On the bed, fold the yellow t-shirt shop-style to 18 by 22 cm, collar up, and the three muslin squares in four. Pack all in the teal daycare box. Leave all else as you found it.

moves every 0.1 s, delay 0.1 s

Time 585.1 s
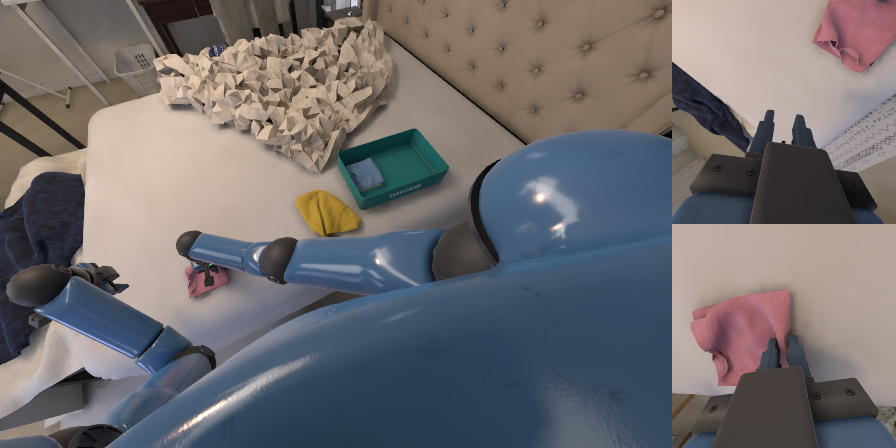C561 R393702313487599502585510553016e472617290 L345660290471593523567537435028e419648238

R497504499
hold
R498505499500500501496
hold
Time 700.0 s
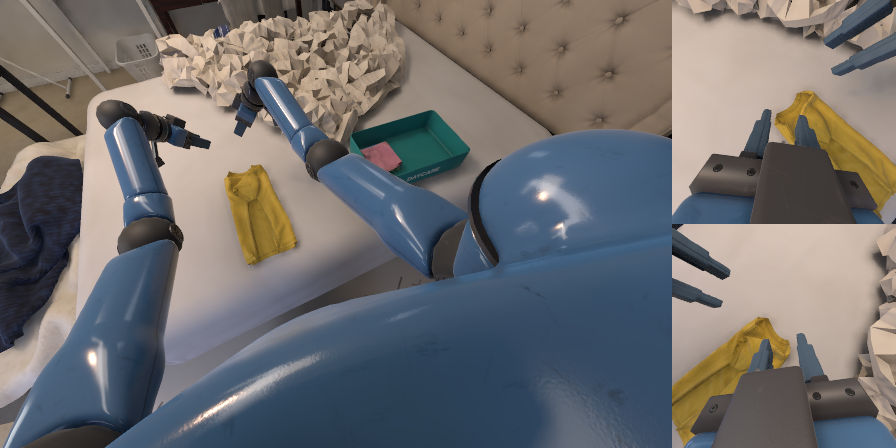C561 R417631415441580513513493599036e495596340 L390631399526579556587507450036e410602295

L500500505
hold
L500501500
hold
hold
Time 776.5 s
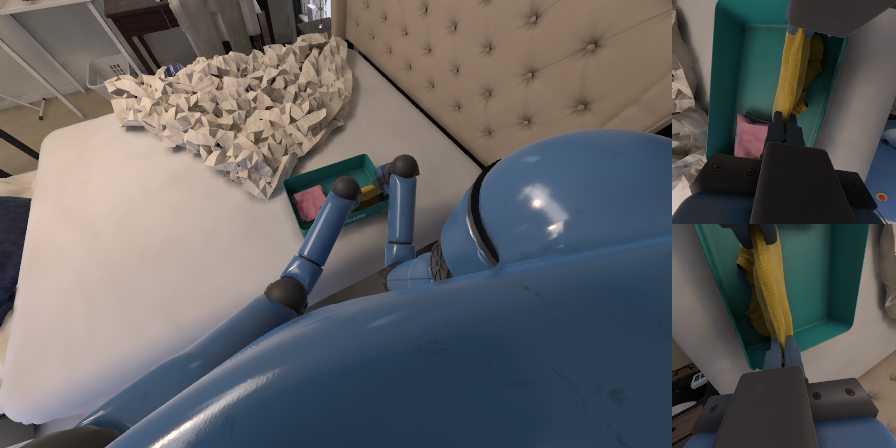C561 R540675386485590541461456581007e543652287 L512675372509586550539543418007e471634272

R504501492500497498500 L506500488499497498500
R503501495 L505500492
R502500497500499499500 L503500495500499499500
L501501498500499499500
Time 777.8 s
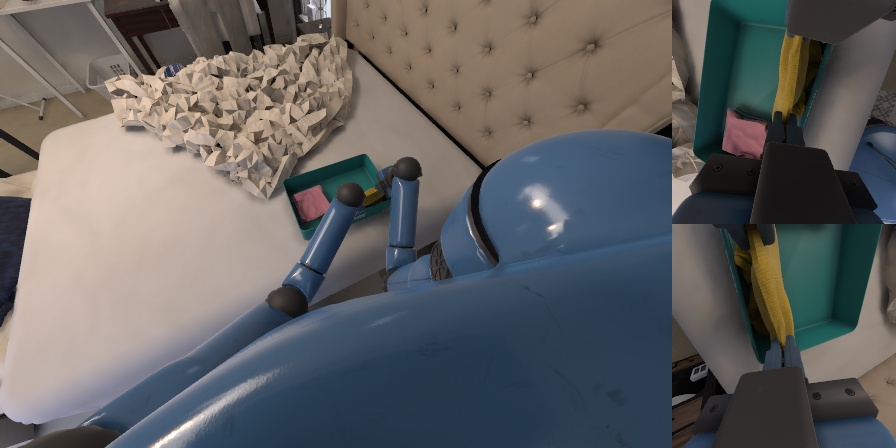C561 R542675382486590540456458579007e543652284 L515674367510587549545540420007e471636268

R497503507502501501500 L496503509502501502500
R496503509502501501500 L494504512503501502500
R494504511502501502500 L493505515503501502500
R494506513503502503500 L492506516503502503500
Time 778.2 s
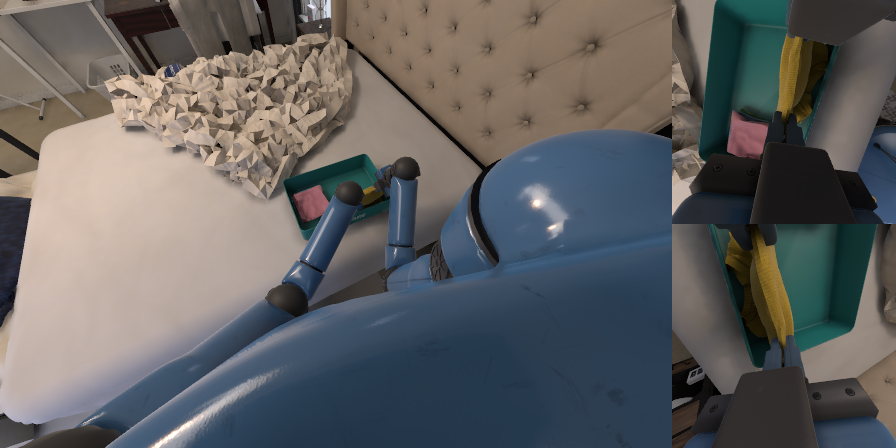C561 R540676385485590542457456579007e543652285 L514675370509585551543543421007e471635270

R494507513503502502500 L492506517503502503500
R494507513503502502500 L493507516503502503500
R494507513503502502500 L493507516503501502500
R494507513502502502500 L492508515503501502500
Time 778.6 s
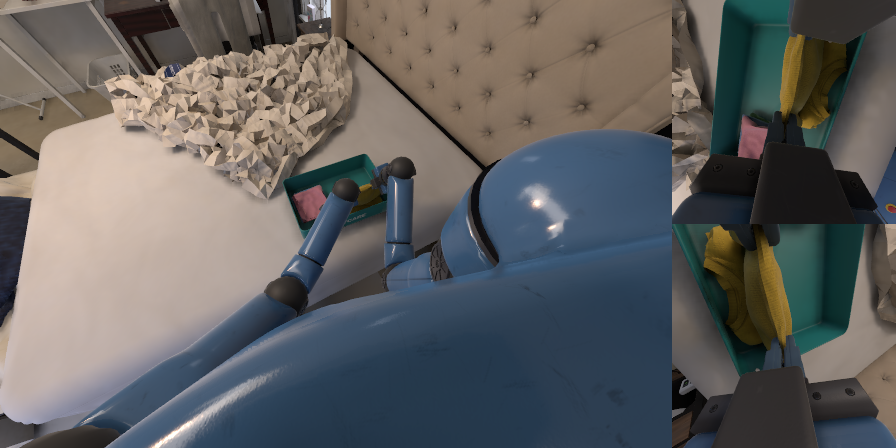C561 R538678391483587546461451578007e543652287 L510677377507584554538548421007e471632274

R494508513502502502500 L493509515503502503500
R494509513502501502500 L494510515503502503500
R495511512502501502500 L493511515503501502500
R495511512503502502500 L493511515503501502500
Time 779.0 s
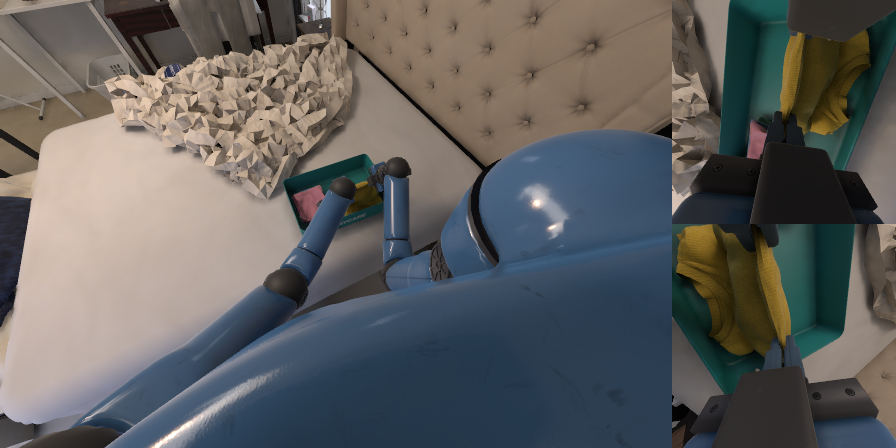C561 R535682396482585549465448578007e543651290 L507681384505582558535553422007e471629278

R495510511 L494511513502501502500
R495509510502501501500 L495510511502501502500
R497508507 L497508508
R498506504 L498505505501501501500
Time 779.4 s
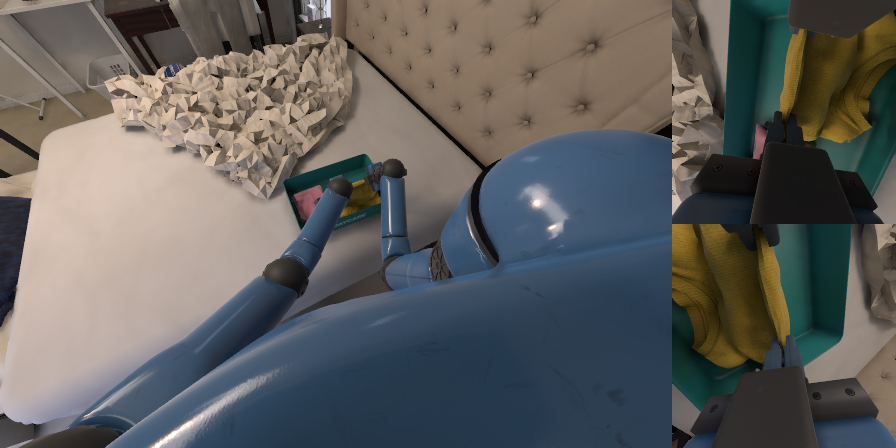C561 R533686401481583552467445577007e542651292 L505686390503580560532556424007e472624282

hold
L500502501
hold
hold
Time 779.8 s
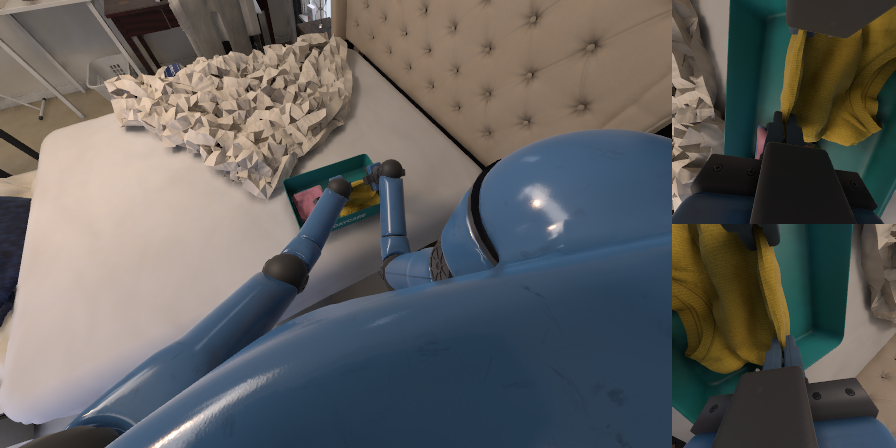C561 R532687403481583552468445577007e542651293 L504687391503579561531557424007e472623284

hold
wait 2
L500501501
hold
hold
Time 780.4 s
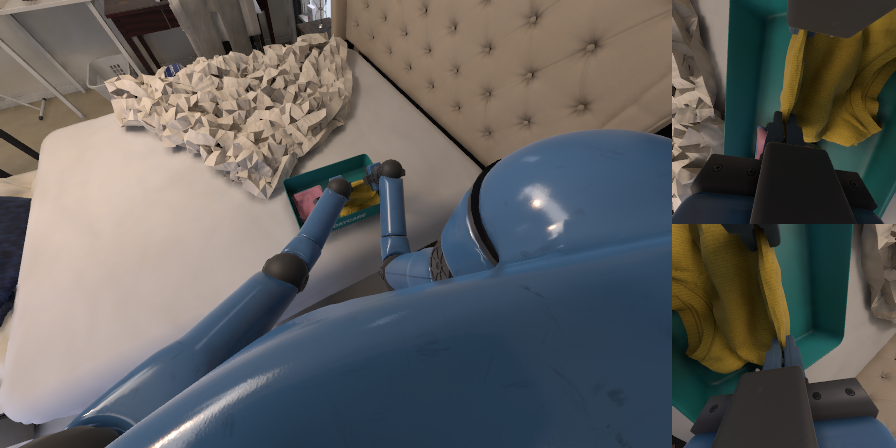C561 R532687403481583552468445577007e542651293 L504687392503579561531557424007e472623284

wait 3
R500500500e500504501 Le499507498
Re500507502
Re500508502 Le499512497
Re500508503 Le499512497
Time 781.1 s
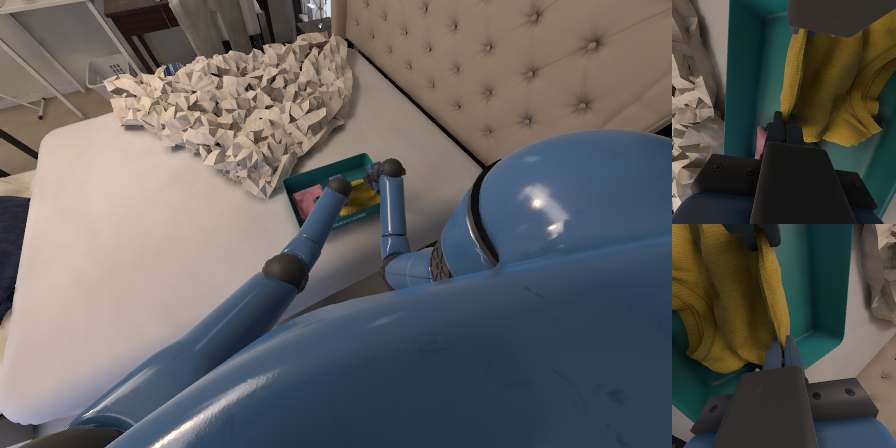C561 R532685402481583552468445577007e542651293 L504685391503579561531557424007e472623284

Re500511503 L500500500e499515497
Re500512504 Le499517497
Re500514504 Le499517498
R500500501e500515505 Le499518499
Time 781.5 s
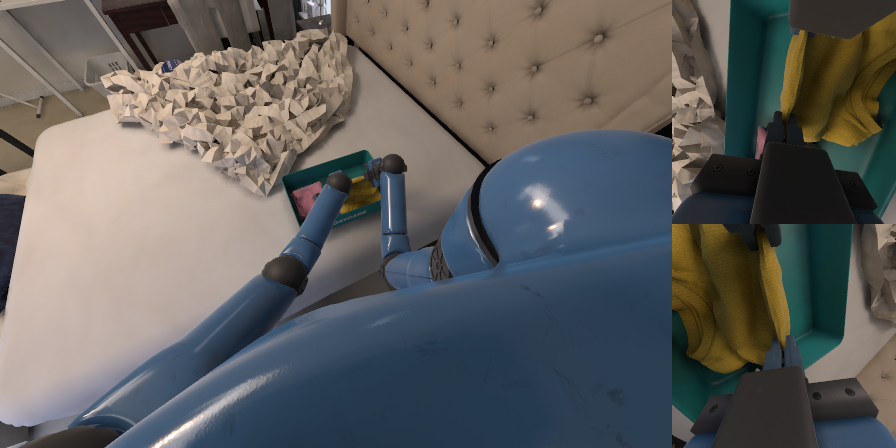C561 R532680402481583552468445577007e542650294 L504680392503579561531557424007e471624283

Re500516506 Le500519499
Re500517507 Le500520499
Re500518507 Le500520500
Re500518508 Le500520501
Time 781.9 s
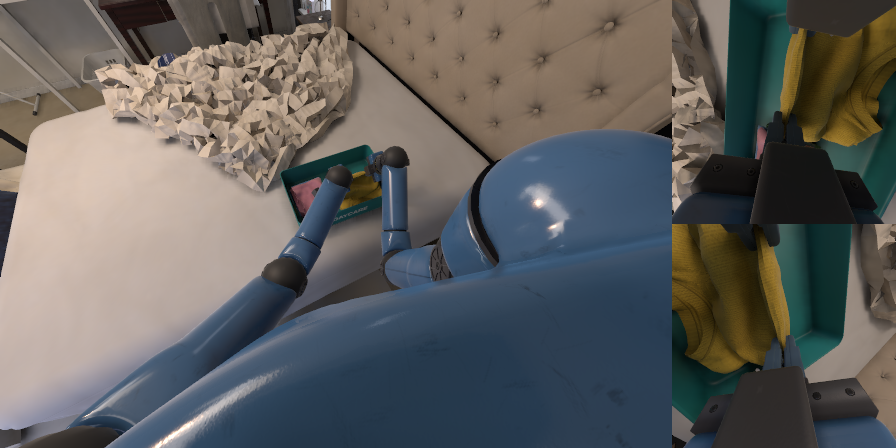C561 R532673403481583552468445577007e542650296 L504672391503579561531557424007e471625282

Re500518509 Le501519502
Re500517509 Le501518502
Re500517509 Le501517502
Re500516510 Le501517503
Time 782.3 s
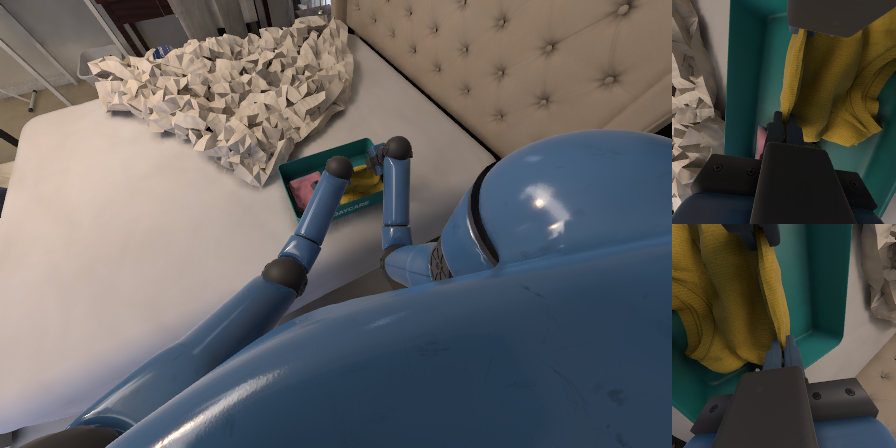C561 R532663403481583552468445577007e542649299 L504663392503579561531557424007e471625282

Re500516511 Le501516503
Re500516511 Le502516504
Re500516512 Le502516504
Re500516512 Le502515504
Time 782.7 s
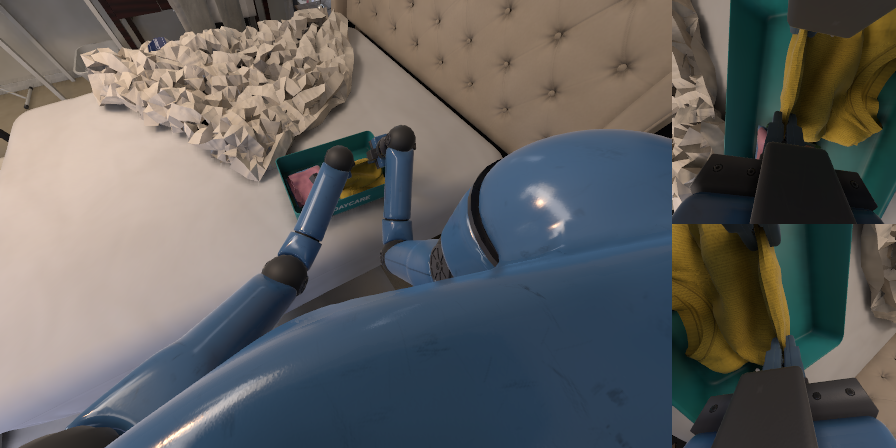C561 R532655403481583552468445577007e542647303 L504654392503579561531557424007e472624283

Re500515512 Le502514505
Re500514513 Le502514505
Re500514513 Le502514505
R500501500e500514514 Le502513505
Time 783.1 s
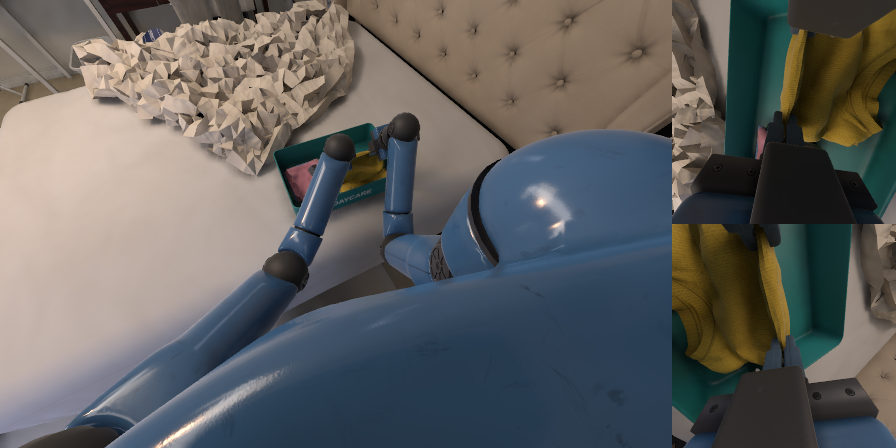C561 R532646403481583552468445577007e542645307 L504645392503579561531557424007e472622285

Re500513514 Le502513506
Re500512514 Le502511506
Re500509511 Le502509505
R500501500e500506509 L500502500e502506504
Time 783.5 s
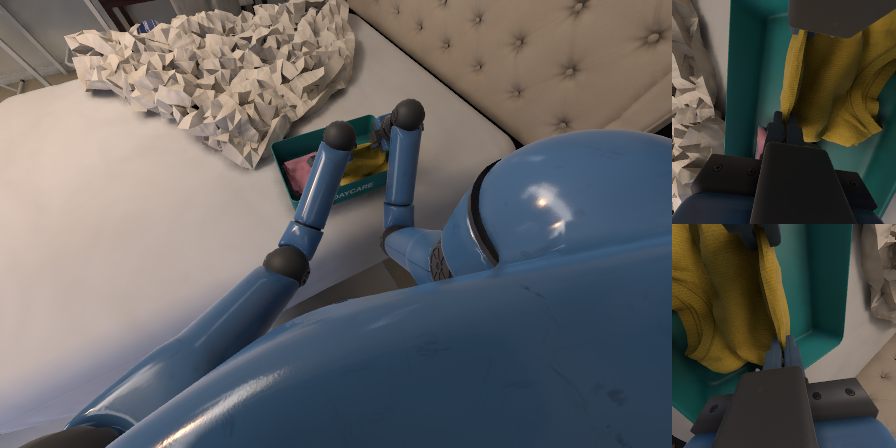C561 R532637403481583552468445577007e542643312 L504637392503579561531557424007e473619287

Re500505508 Le501505503
hold
Re500503506 Le501502503
hold
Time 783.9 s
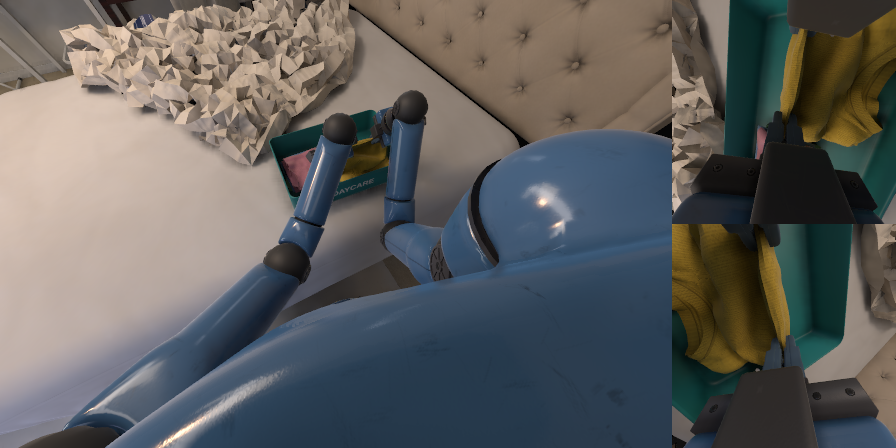C561 R532633403481583552468445577007e543641315 L504633392503579561531557424007e473618288

L500502500
hold
hold
R499503501 L500503501
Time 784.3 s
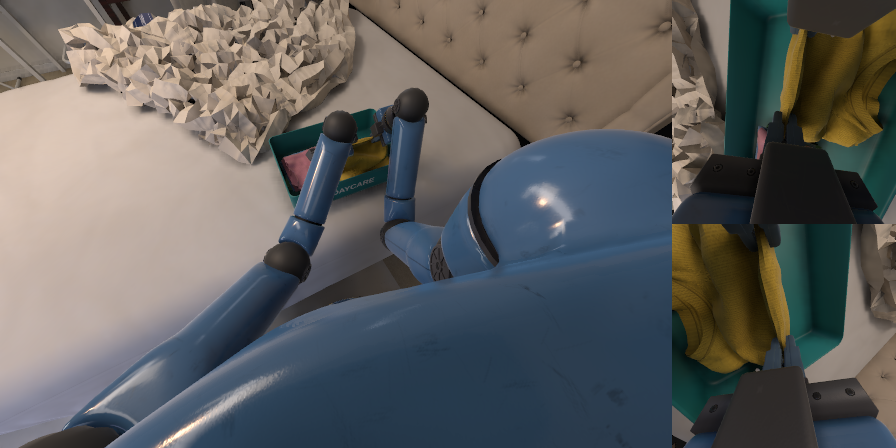C561 R532632403481583552468445577007e543641316 L504631392503579561531557424007e474618288

R499504503 L499504503
R498505505 L497505505
R497506508499500500500 L496506507
R496507509 L496507509500500499500
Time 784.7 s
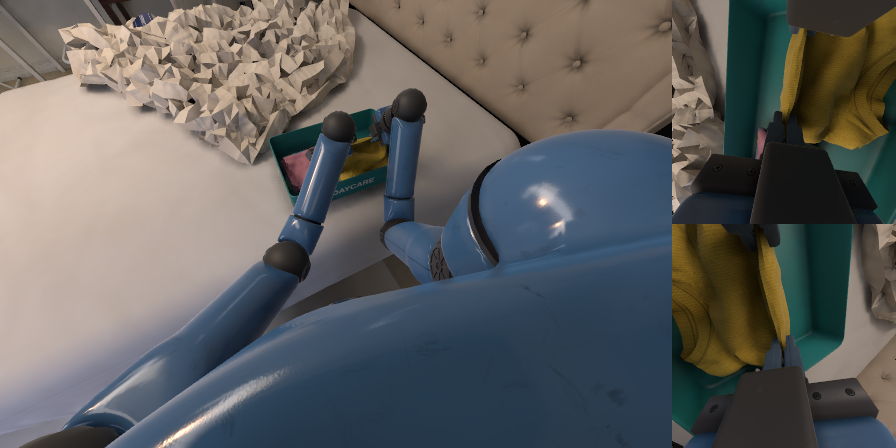C561 R532633404481583552468445577007e542641316 L503633393503579561531557424007e473617288

R495508510499500500500 L496507510499500499500
R495508511499500500500 L495507510
R496508511499500500500 L495508510
R496508510499500500500 L496508510
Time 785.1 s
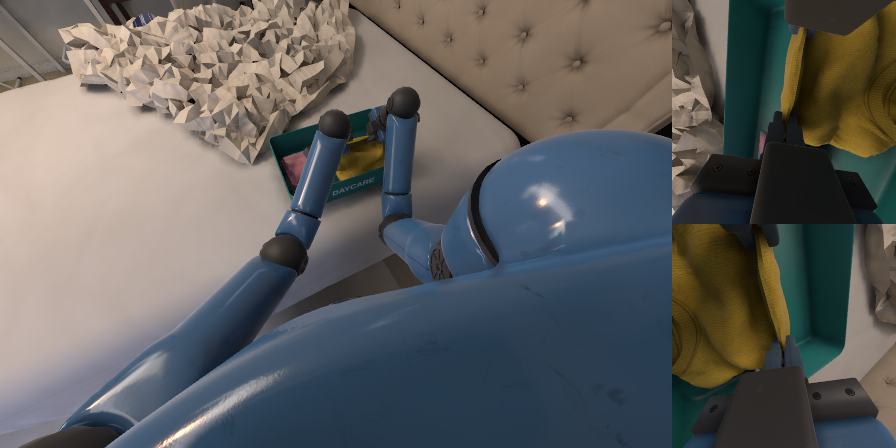C561 R530636409481585550468447578007e541639318 L501636398504580560531556423007e472615291

R496508510499500500500 L496508510499500500500
R495508510499500500500 L495508510
R495508510498500500500 L495508510500500499500
R496509510 L496508510500500499500
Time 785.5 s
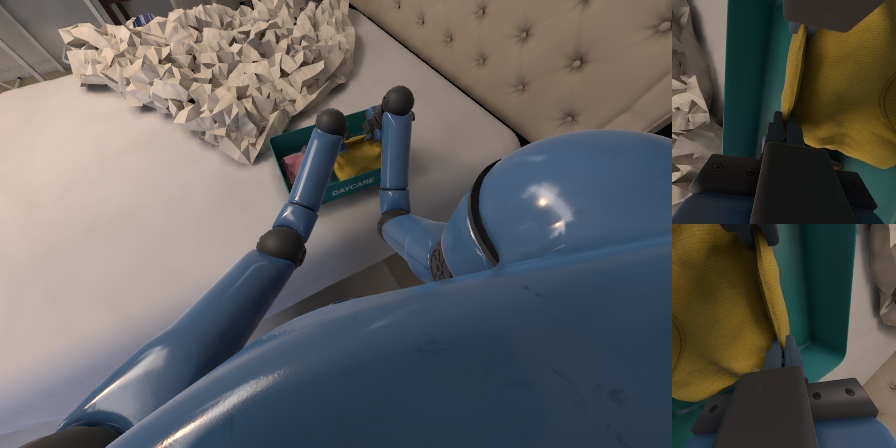C561 R528639414481586548467449579007e541638321 L499639402504580559532555423007e471611294

R496508511499500499500 L496508510
R496508511499500499500 L496508510499500500500
R496508510498500500500 L496508510
R496508509498500500500 L496507509499500499500
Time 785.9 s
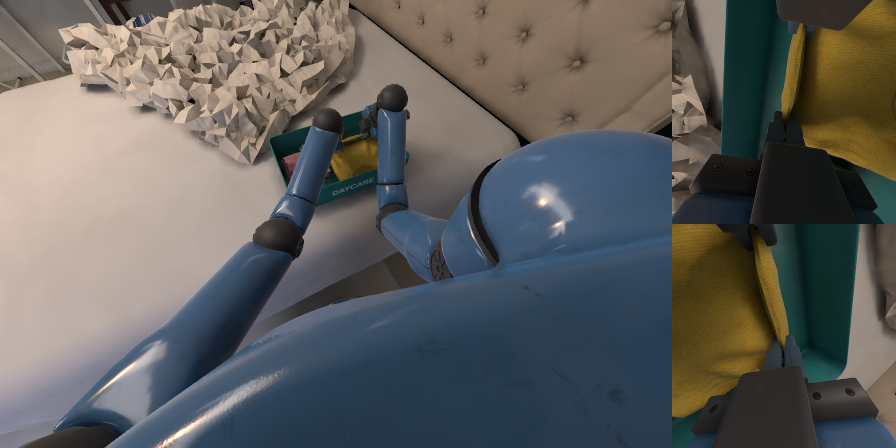C561 R526643418482587546467451581007e540636324 L498642407505581558532554422007e470607297

R496506508 L497506508
R497505506 L498504506
R499504504499500500500 L498504503
hold
